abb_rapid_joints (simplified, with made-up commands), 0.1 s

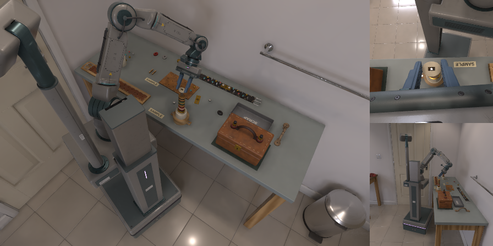R joints 59 32 -50 104 0 85 -41, -46 -353 252, -21 59 -78, 94 33 -1, 34. Torso joints 528. Base. Camera -650 170 1118, 42 -38 -82, -64 -77 3
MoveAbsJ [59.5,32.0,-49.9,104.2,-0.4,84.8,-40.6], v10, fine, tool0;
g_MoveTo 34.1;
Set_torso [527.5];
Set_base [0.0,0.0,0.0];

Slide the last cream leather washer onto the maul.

MoveAbsJ [59.6,32.1,-49.8,104.3,-0.3,84.5,-40.6], v20, fine, tool0;
g_MoveTo 24.3;
Set_base [-0.2,0.0,0.0];
